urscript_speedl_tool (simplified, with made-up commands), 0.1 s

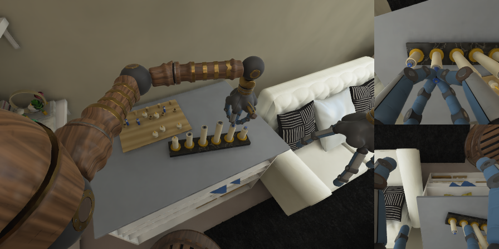R 518 526 303, 1 100 1, -93 1 38, 195, tips 0 -110 179, 109 0 179, 0 109 179, -109 0 179. L 231 620 541, 0 100 0, -58 0 -82, 8, tips 0 13 178, 14 0 179, 0 -15 178, -14 0 178. Base. Head 22 50. Camera 805, 0 77 64, 100 0 0

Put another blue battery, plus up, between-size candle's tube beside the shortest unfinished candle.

right: speedl(in_tool([0.000, 0.000, 0.000, 0.00, 0.00, 0.00]), a=5)
right: rq_move(0)
right: set_thumb([0.000, 0.000, 0.000])
right: set_index([0.000, 0.000, 0.000])
right: set_middle([0.000, 0.000, 0.000])
right: set_ring([0.000, 0.000, 0.000])
left: speedl(in_tool([0.001, 0.000, 0.020, 0.00, 0.00, 0.00]), a=5)
left: rq_move(255)
left: set_thumb([0.000, 0.000, 0.000])
left: set_index([0.000, 0.000, 0.000])
left: set_middle([0.000, 0.000, 0.000])
left: set_ring([0.000, 0.000, 0.000])
set_base([0.000, 0.000, 0.00])
set_head([0.00, 0.00])
